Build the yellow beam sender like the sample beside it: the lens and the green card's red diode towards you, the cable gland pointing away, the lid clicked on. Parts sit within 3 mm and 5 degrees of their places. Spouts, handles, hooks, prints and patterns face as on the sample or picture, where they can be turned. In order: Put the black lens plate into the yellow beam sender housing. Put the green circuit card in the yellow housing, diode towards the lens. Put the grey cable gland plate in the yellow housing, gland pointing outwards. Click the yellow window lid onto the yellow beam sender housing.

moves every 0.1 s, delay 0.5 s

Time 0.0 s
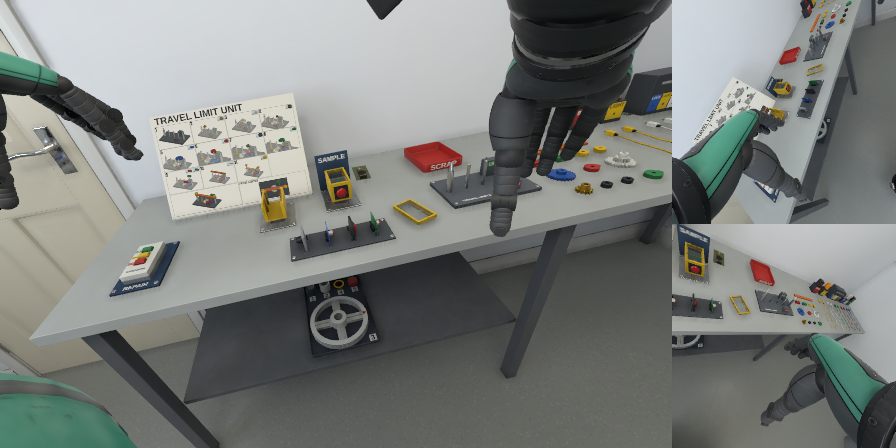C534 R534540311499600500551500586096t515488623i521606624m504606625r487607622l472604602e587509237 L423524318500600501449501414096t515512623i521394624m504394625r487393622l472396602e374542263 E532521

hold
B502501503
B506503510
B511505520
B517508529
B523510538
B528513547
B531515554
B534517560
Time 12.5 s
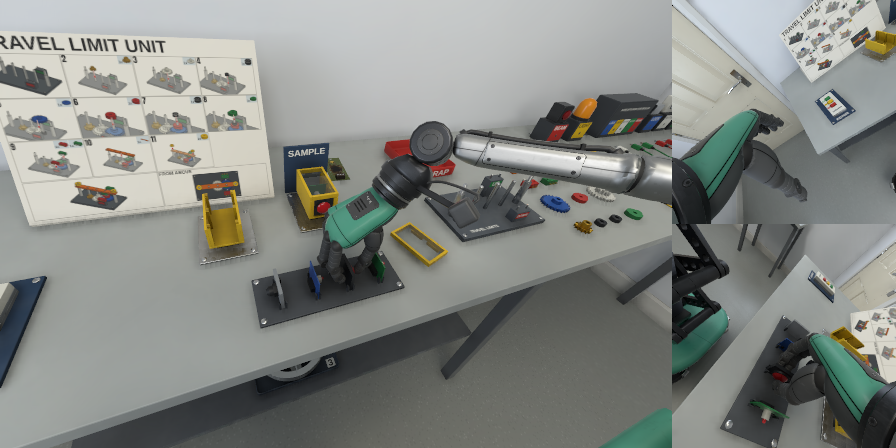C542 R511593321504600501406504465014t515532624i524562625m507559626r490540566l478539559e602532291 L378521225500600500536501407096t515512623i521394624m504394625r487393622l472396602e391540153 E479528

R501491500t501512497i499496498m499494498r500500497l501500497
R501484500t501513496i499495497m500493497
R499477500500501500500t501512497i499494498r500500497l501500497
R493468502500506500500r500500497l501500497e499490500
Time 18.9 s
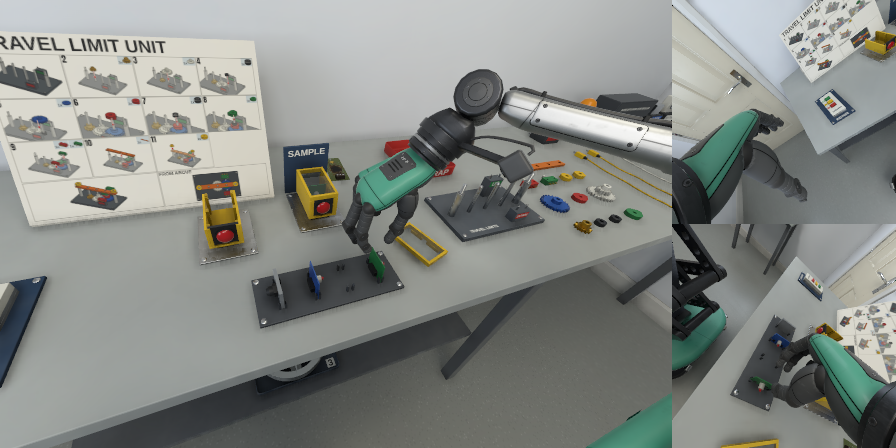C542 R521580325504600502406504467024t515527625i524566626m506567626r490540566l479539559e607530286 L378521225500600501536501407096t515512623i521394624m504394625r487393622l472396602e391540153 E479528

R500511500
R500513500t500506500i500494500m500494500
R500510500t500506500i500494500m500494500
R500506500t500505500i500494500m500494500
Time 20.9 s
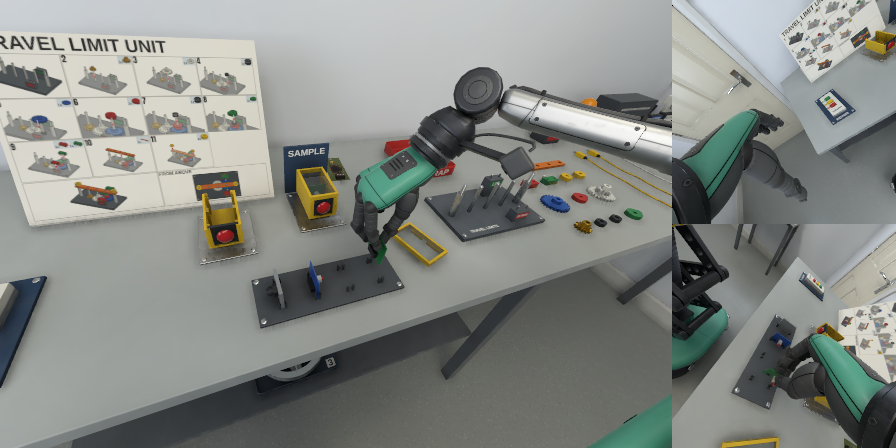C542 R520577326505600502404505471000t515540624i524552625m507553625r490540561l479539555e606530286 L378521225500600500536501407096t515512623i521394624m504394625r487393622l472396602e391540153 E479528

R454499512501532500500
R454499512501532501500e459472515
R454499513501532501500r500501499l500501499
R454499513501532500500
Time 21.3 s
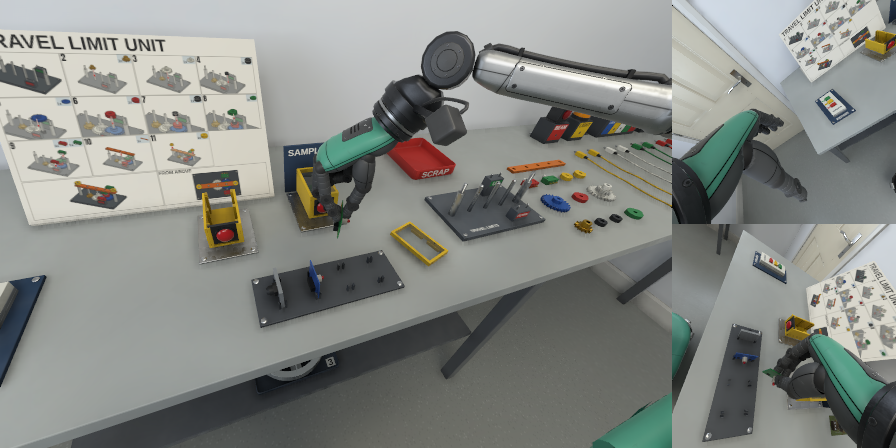C542 R503570330506600499401506511000t515540624i524552625m507553625r491541558l479540553e600522291 L378521225500600500536501407096t515512623i521394624m504394625r487393622l472396602e391539153 E479528

R454499513501532500500
R454499513502532500500e437482504
R457501512502530500500e437487500
R467505509501523500500e450497500
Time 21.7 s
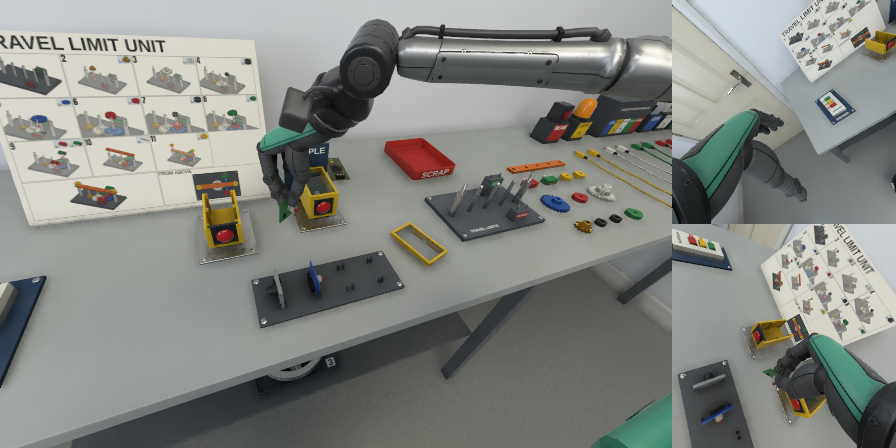C542 R483569336504600496417506555000t515540624i524552625m507553625r490542557l478541552e584513299 L378521225500600500536501407096t515512623i521394624m504394625r487393622l472396602e391540153 E479528

R480509506501515500500e468502500
R491507503501507500500e483502500
Re495501500
hold
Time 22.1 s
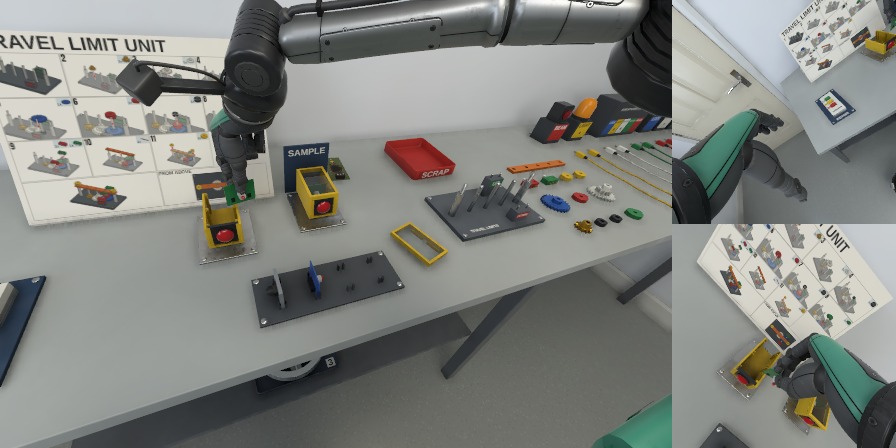C542 R463569341503600495451506587000t515540624i524552625m507553625r490542556l478542551e559503302 L378521225499600500536501407096t515512623i521394624m504394625r487393622l472396602e391539153 E479528

hold
R500503500497499500500
R500505501494498501500
R501505501494498501500
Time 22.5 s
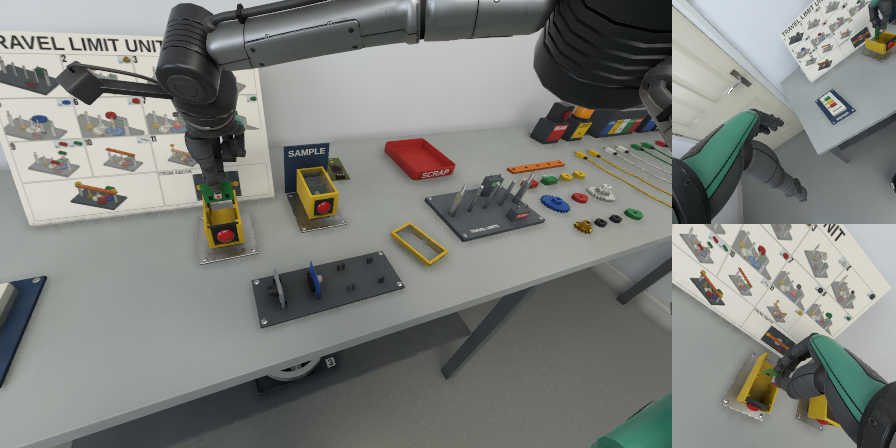C542 R455572343502600495468505595000t515540624i524552625m507553625r490542556l478542551e544503302 L378521225500600500536501407096t515512623i521394624m504394625r487393622l472396602e391540153 E479528

R501505500496499500500
R500505500
R500507499499500500500
R500512499
R500516500
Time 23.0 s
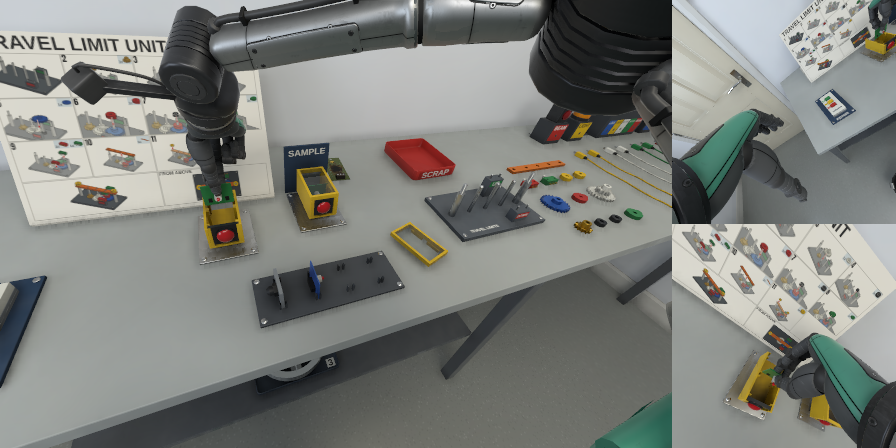C542 R455573343501600491467509594000t515540624i524552625m507553625r490542556l478542551e544505303 L378521225500600500536501407096t515512623i521394624m504394625r487393622l472396602e391540153 E479528

R500517500e496505502
R500516500e496503501
R500513500
R500509499
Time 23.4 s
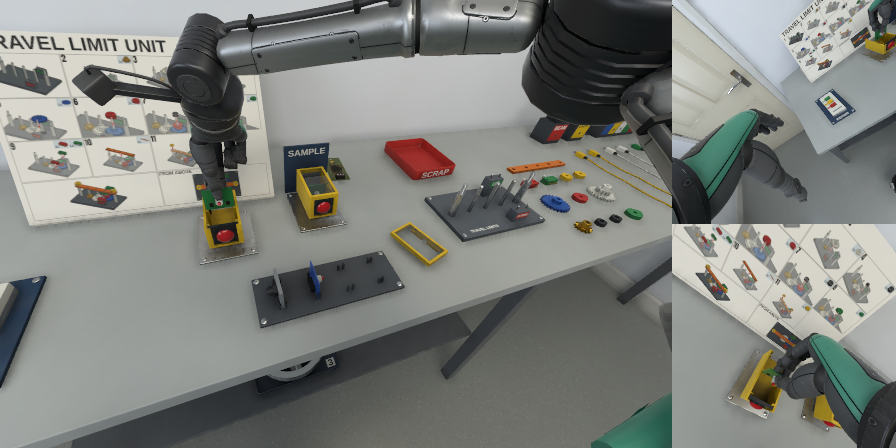C542 R455575343502599487466513593000t515540624i524552625m507553625r490542556l478542551e544507304 L378521225500600500536501407096t515512623i521394624m504394625r487393622l472396602e391540153 E479528

hold
hold
hold
Rt501506498i499498499m500498499
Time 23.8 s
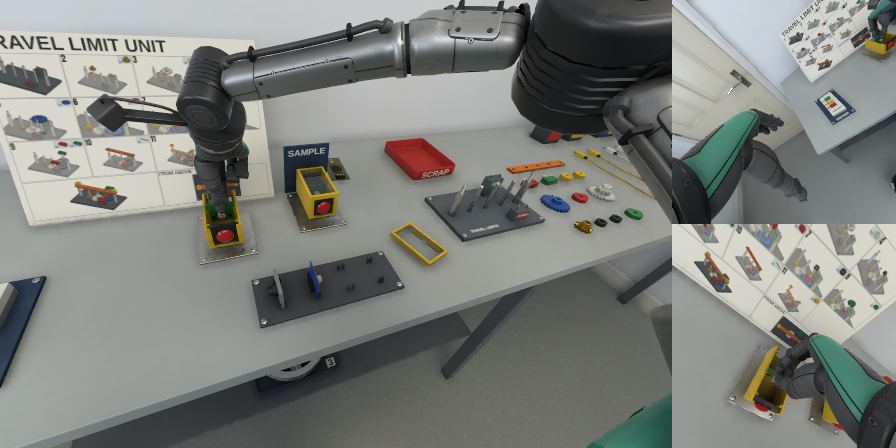C542 R455583343502599487466513593000t515540624i524552625m507553625r490542556l478542551e543509305 L378521225500600500536501407096t515512623i521394624m504394625r487393622l472396602e391540153 E479528

R501499500t501500500i500499500m500499500
Rt500499500i500501500m500501500
R500497500t500498500i500502500m500502500
R500489500t500498500i500502500m500502500
R501480499500498500500t500497500i500503500m500503500
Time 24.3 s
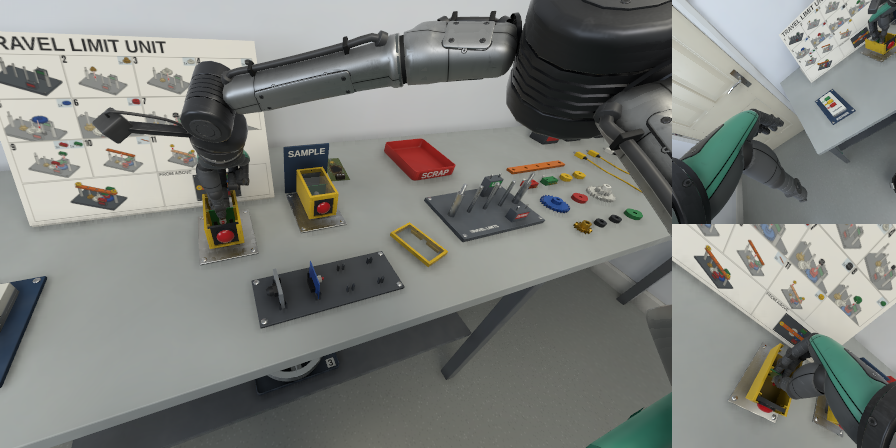C542 R455585343501599487466513593000t515540624i524552625m507553625r490542556l478542551e543510305 L378521225500600500536501407096t515512623i521394624m504394625r487393622l472396602e391540153 E479528

R506476493501490501500t500492500i500509500m500509500r500500503l500499503
R512477486501482502500t500490500i500512500m500512500r500499504
R517485482501475502500r500497504l501498506e537496498
R519495479501471503500t500495500r500499505l500499503e539503499
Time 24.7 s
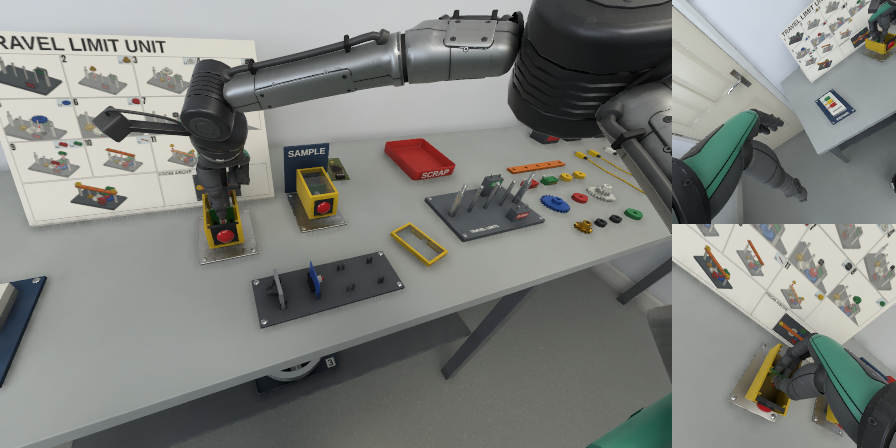C542 R455584343502599487466513593002t515538624i524554625m507554625r490542556l478542551e543510305 L378521225500600500536501407096t515512623i521394624m504394625r487393622l472396602e391540153 E479528

R519500478502470503500l500500503e540511500
R519501478502469503500r500500504l500500502e536513499
R519501477501469503500r500500502
R519500478501470503500r500500502
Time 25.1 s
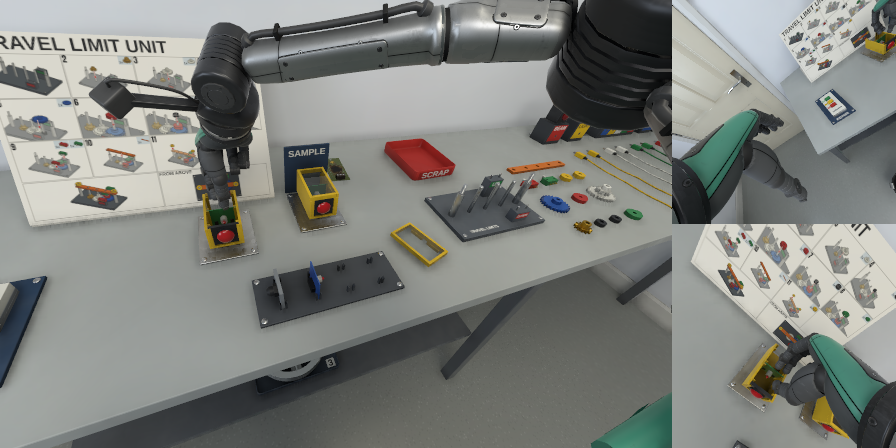C542 R459574339502599489449511585020t515530624i524564625m507564625r490542559l478541553e550507305 L378521225500600500536501407096t515512623i521394624m504394625r487393622l472396602e391540153 E479528

R519501478501470503500r500500502l501500501
R520502478501469503500
R520502478501469503500
R519502478501470503500l500499501e517516496
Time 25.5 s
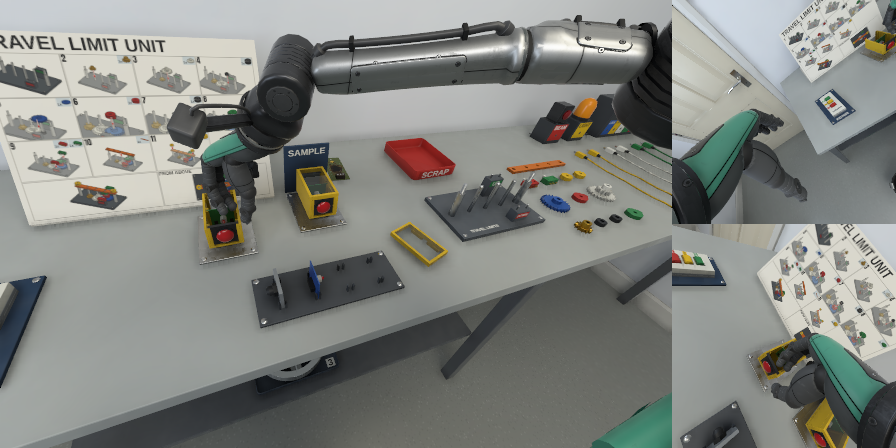C542 R467574330502600493416506554026t515526624i524567626m507567625r490540564l478540558e567510304 L378521225500600500536501407096t515512623i521394624m504394625r487393622l472396602e391540153 E479528

R519508478501470502500e515515496
R518514480501472502500e510517498
R513519486501480502500e506514499
R507521493500489501500
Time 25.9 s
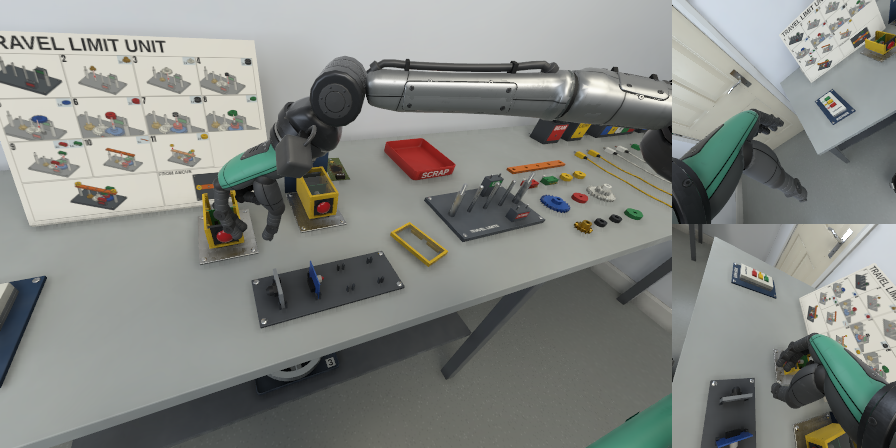C542 R475575320500600497401500512026t515526624i524567626m507567625r490540566l479540559e580518303 L378521225500600500536501407096t515512623i521394624m504394625r487393622l472396602e391540153 E479528

R502513497
R500505499
hold
hold
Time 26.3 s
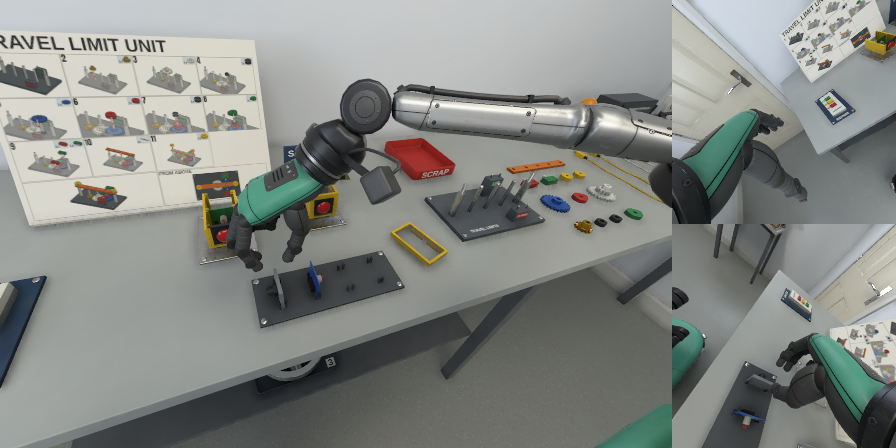C542 R483579312497600499405497470026t515526624i524567626m507567625r490540566l479539560e587525301 L378521225500600501536501407096t515512623i521394624m504394625r487393622l472396602e391539153 E479528

R500504500t500503500i500497500m499497500
R500509501t500505500i500495500m499495500
R500511501500501500500t500505500i500494500
R500510500t500504500i500494500m500495500
Rt500504500i500494500m500495500
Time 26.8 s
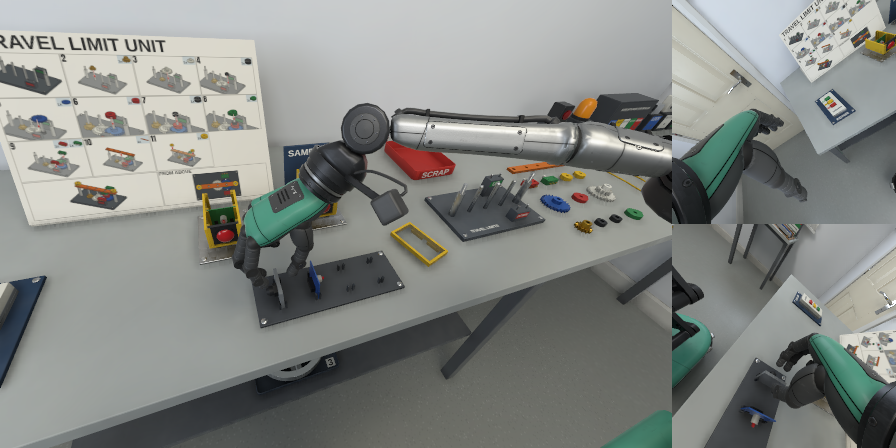C542 R484584311496600499407496465026t515526624i524567626m507567625r490540566l479539560e588529301 L378521225500600500536501407096t515512623i521394624m504394625r487393622l472396602e391540153 E479528

R501502500t500504500i500494500m500495500
Rt500504500i500494500m500495500
R500500500t500504500i500494500m500495500
Rt500505500i500495500m500495500
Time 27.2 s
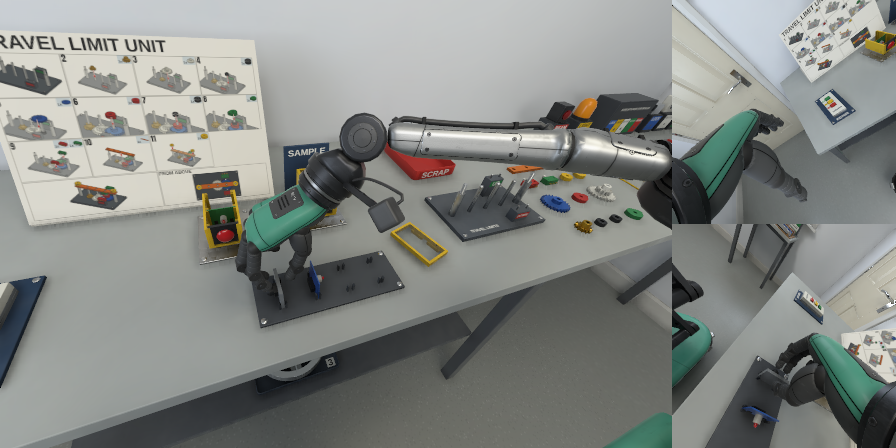C542 R484587311497600499406496465018t515530624i524563626m506563625r490540566l479539560e587530301 L378521225500600500536501407096t515512623i521394624m504394625r487393622l472396602e391540153 E479528

R500499500t499503500i500498499m500495500
R500495500t500504499i499497499m500499499r500500499
R500490500t500508497i498495498m500498498r500500498l500501498
R500484500t501513495i498493497m500496497r500500497l501500497
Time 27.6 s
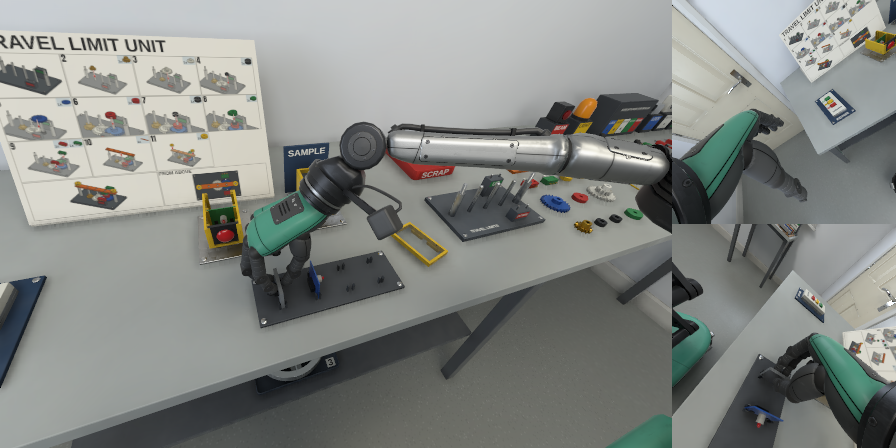C542 R484589311496600499406496466007t515535624i524556626m506557625r490540566l479539560e587530302 L378521225500600500536501407096t515512623i521394624m504394625r487393622l472396602e391540153 E479528

R500478500500501500500r500500497l501501497
R496469505500505500500i499493497m500494497r500500497l501501497e500485498
R491464511500512500500r500500497
R485471518500520500500i498493498r500500497l500500498
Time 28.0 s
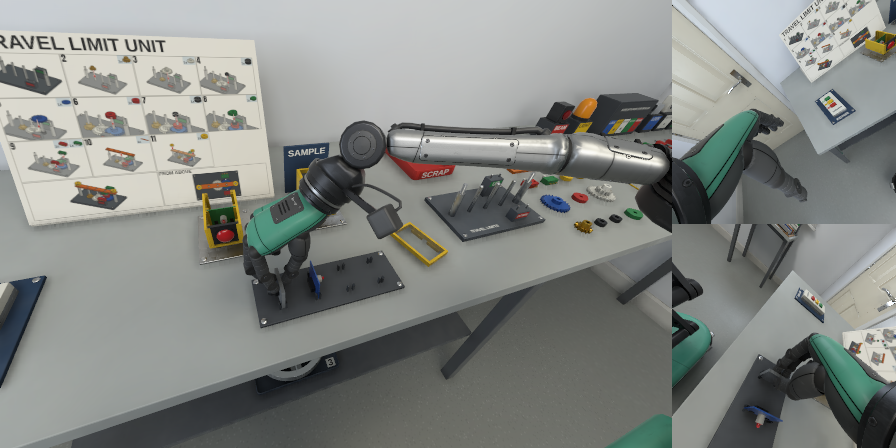C542 R484588311497600499406496466002t515536625i524553626m506554626r490540566l479539560e587530301 L378521225500600500536501407096t515512623i521394624m504394625r487393622l472396602e391540153 E479528

R481483525501527501500r500500497l500500498
R479492528501530501500
R479496528501530502500t502512496r500501497l500501498e483482503
R478498527501530502500e479479503
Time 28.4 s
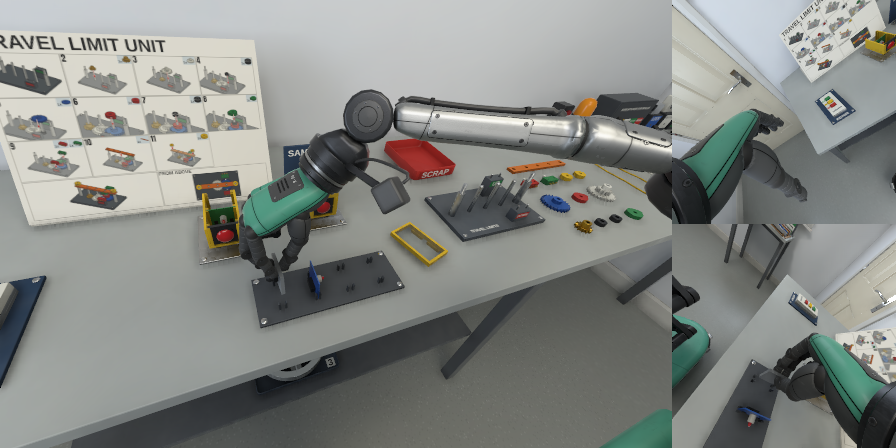C542 R483578312496600499405496469001t515538624i524552625m507554625r490540563l479540556e587527301 L378521225500600500536501407096t515512623i521394624m504394625r487393622l472396602e391540153 E479528

R478499527502531501500e475478503
R478499528502531501500r499501499l500501499e470479503
R478499528502531501500
R478499528501530501500
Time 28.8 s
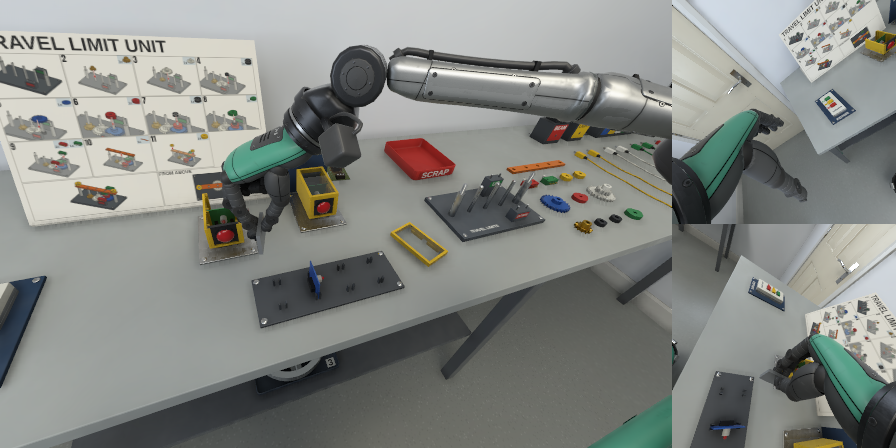C542 R476570322496600501400496505000t515538624i524552626m507554625r490540559l479540553e583520302 L378521225500600500536501407096t515512623i521394624m504394625r487393622l472396602e391540153 E479528

R478498528502530502500r500501499l500500499
R479499528502531501500e455490501
R479501526502530501500
R483505520502523501500
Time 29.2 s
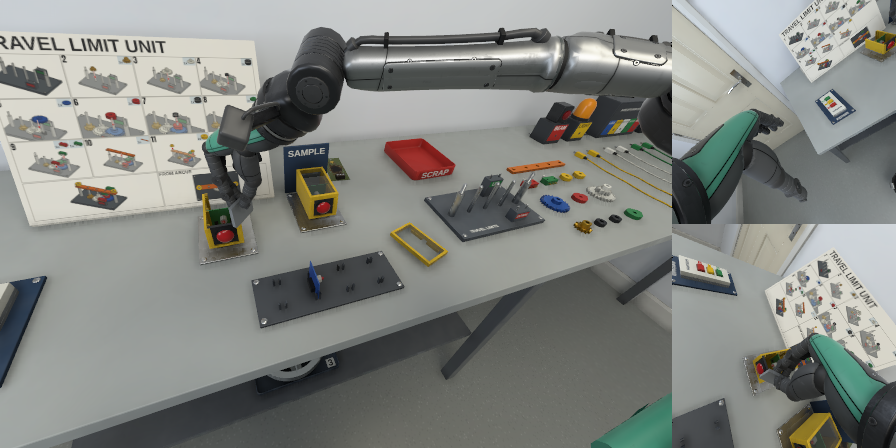C542 R466569334495600504412494548000t515538624i524552626m507554625r490541557l478541552e572511303 L378521225500600500536501407096t515512623i521394624m504394625r487393622l472396602e391540153 E479528

R489510514501516500500
R495507508
R499503502500502500500
hold
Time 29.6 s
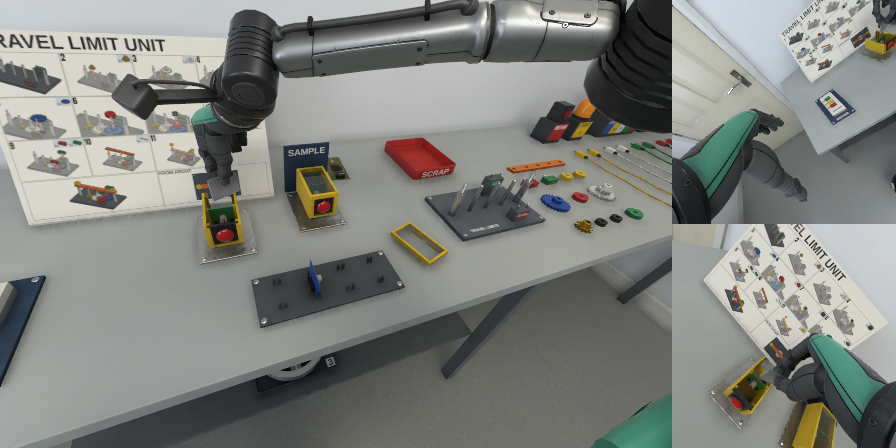C542 R457568346496600507442492581000t515538624i524552626m507554625r490542556l478542551e555506304 L378521225500600500536501407096t515512623i521394624m504394625r487393622l472396602e391540153 E479528

hold
R500504501499505502500
R501508502497508503500
R501509501497506502500
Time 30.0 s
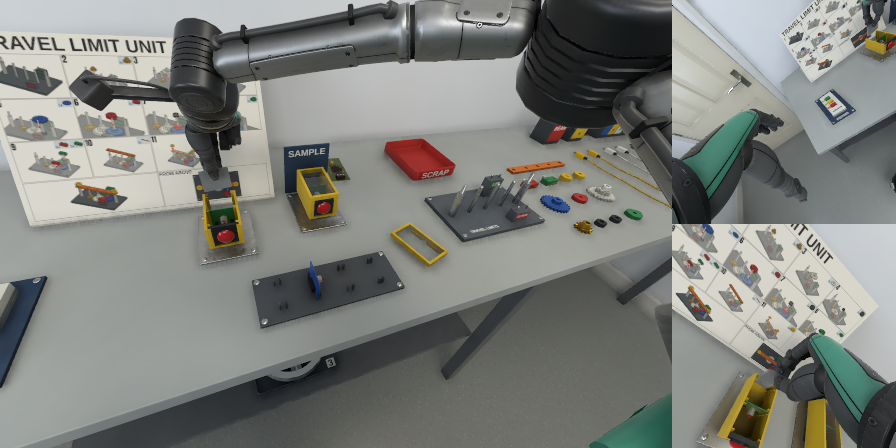C542 R452571352497600509464491593000t515538624i524552626m507554625r490542556l478542551e543507304 L378521225500600500536500407096t515512623i521394624m504394625r487393622l472396602e391540153 E479528

R501509500
R500511499e497503501
R500515499e495503501
R500516500t503512496r500501500
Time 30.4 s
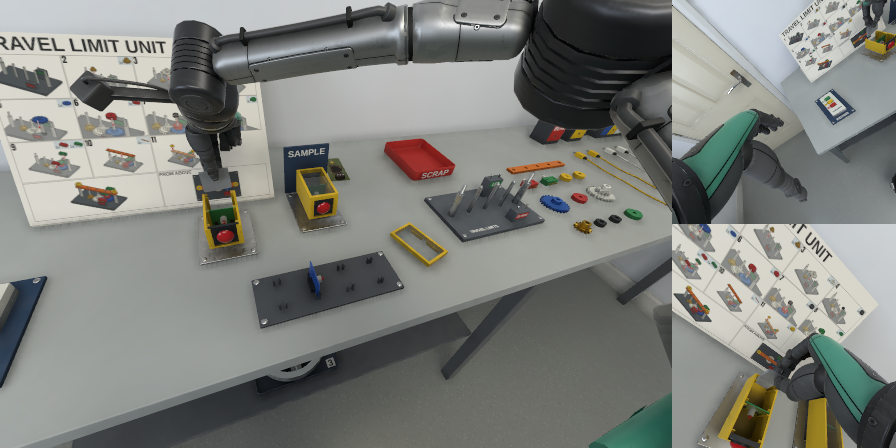C542 R451572353496600508467491594000t515538624i524552626m507554625r490542556l478542551e543508305 L378521225500600500536501407096t515512623i521394624m504394625r487393622l472396602e391540153 E479528

R500516500
R500514500
R500509500
hold
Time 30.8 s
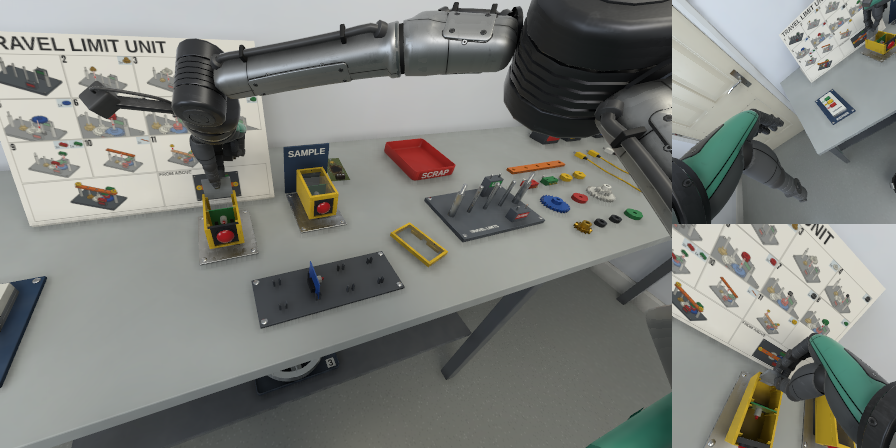C542 R452576353494600506473493596000t515538624i524552626m507554625r490542556l478542551e542510305 L378521225500600500536501407096t515512623i521394624m504394625r487393622l472396602e391540153 E479528

hold
Rt502509497i499495498m499496498
R500499500t501503499i500498499m500499499
Rt500499500i500501500m500501500
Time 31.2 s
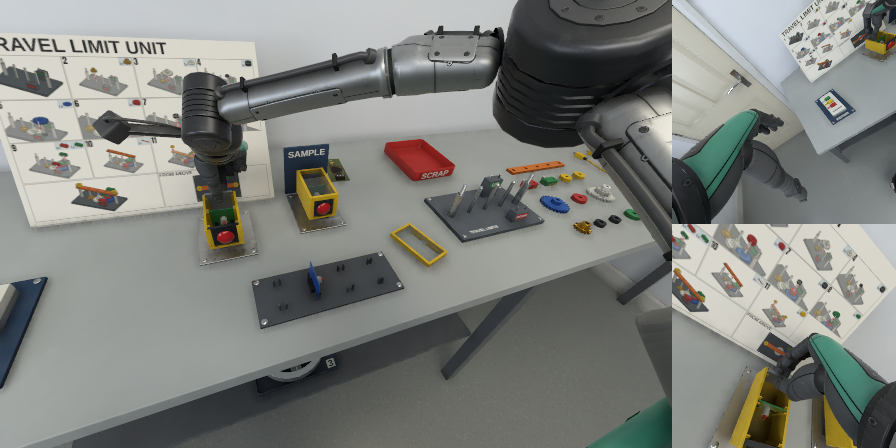C542 R451583353494600506473493596001t516537624i524552626m507554625r490543556l478542551e541512306 L378521225500600500536501407096t515512623i521394624m504394625r487393622l472396602e391540153 E479528

R500497500t500499500i500501500m500501500
R500488500t500498500i500502500m500502500
R503479499500498500500t500498500i500503500m500502500
R516475496500490499500t500495500i499507500m500506500r500499501l500499501e527487497
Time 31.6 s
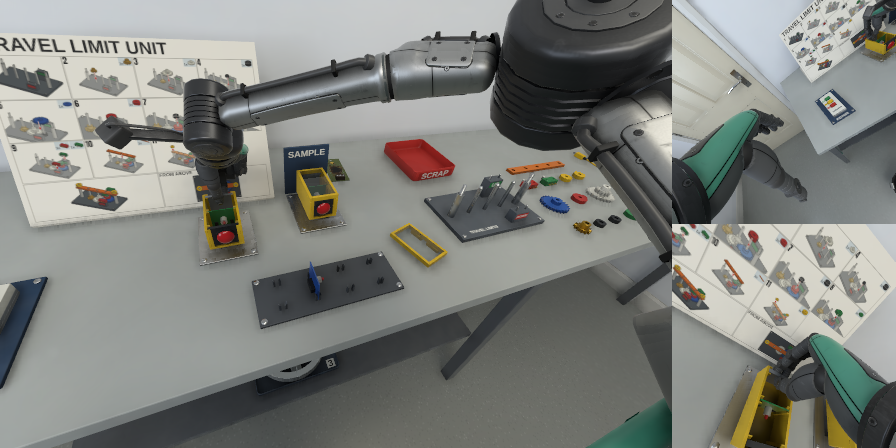C542 R451584353494600506472493596001t516537624i524552626m507554625r490543556l478542551e541513306 L378521225500600500536501407096t515512623i521394624m504394625r487393622l472396602e391540153 E479528

R532477493500481499500t500490500i500514500m500511500r500500503e547488497
R545487491499474499500t500485500i500517500m500515500r500498506l501498505e564497496
R552495490500470499500t500483500i500518499m500517500r500499503l501499504e570507493
R554501489500468499500t500482500i500517499m500518500r500497504l501498504e569516489
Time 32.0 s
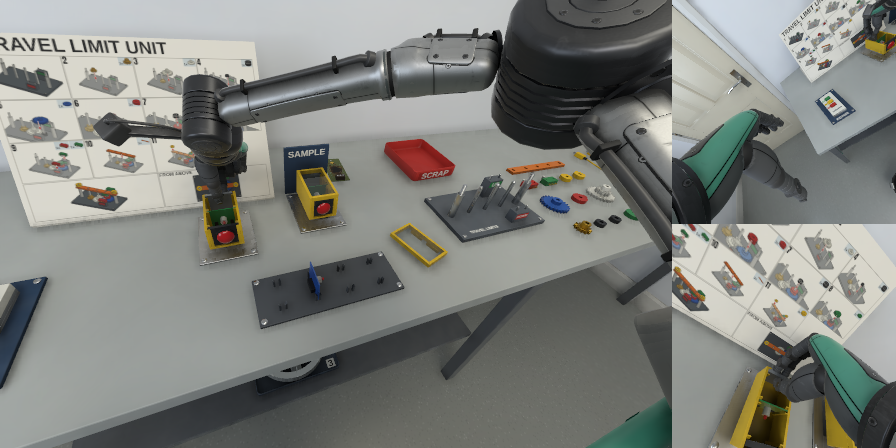C542 R451582353494600506472493596004t515535624i524554626m507555625r490543556l478542551e541512306 L378521225500600500536501407096t515512623i521394624m504394625r487393622l472396602e391540153 E479528

R554502489499467498500t500482500i500517500m499518500r500499505l500499504e563523486
R553501490499467498500t500487500i500513500m499513500l500500504e555525483
R554501491499467498500t500493500r500500502
R554502493499467498500t500498500m500503500r500500501
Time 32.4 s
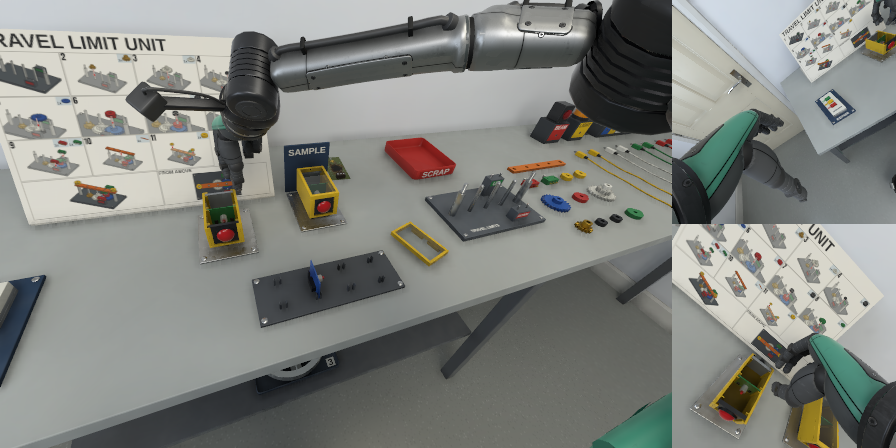C542 R463573350495600505450493586026t515526624i524567626m507566625r490542559l478540552e559508304 L378521225500600501536501407096t515512623i521394624m504394625r487393622l472396602e391539153 E479528

R554502495499467499500
R555502497499467499500
R555502498500467498500e514511490
R555501499500467498500e508505493
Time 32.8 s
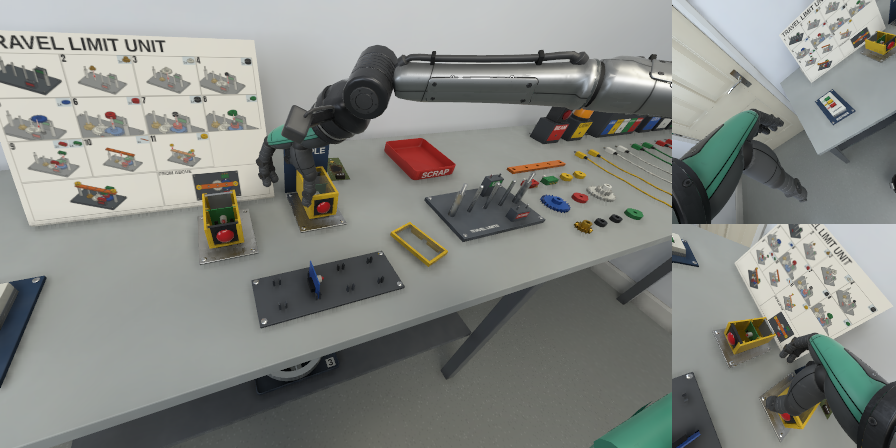C542 R486573346495600503415495553068t515505625i524588626m506588625r490540565l478539558e586516299 L378521225500600501536501407096t515512623i521394624m504394625r487393622l472396602e391540153 E479528

R555501501499467498500
R555504502499467498500
R552509502499468498500
R539521501499476498500
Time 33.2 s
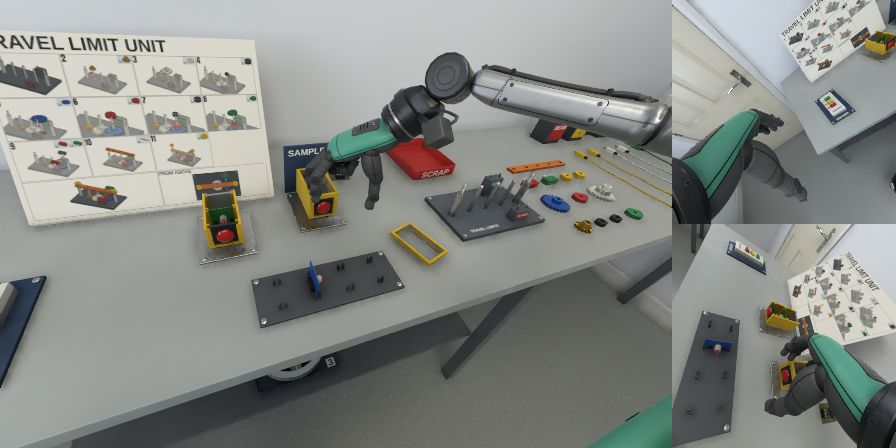C542 R510574343496600501400496508073t515503625i524591625m506591625r490540566l478539559e600527291 L378521225500600500536501407096t515512623i521394624m504394625r487393622l472396602e391540153 E479528

R524534500499485498500
R512535500e497504504
R504527500500498499500
R501514500
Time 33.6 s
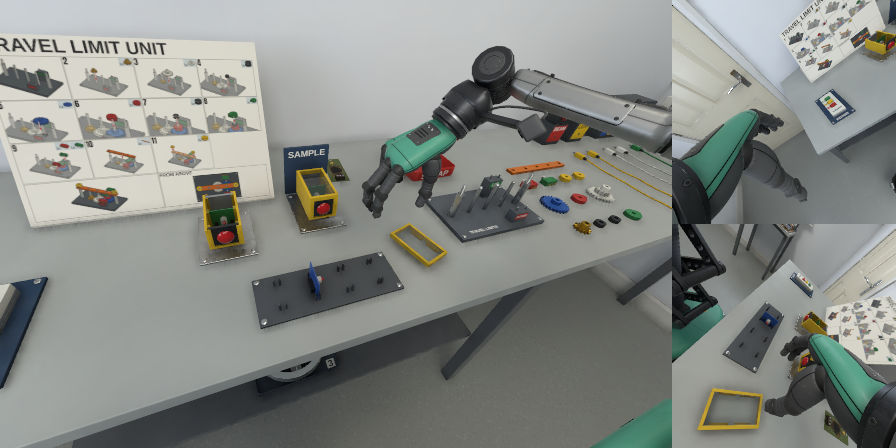C542 R533576344498600501408499460073t515503625i524591625m506591625r490540566l478539559e603530290 L378521225500600500536501407096t515512623i521394624m504394625r487393622l472396602e391540153 E479528

hold
R500500500
hold
R500501500t500502500i500497500m500497500
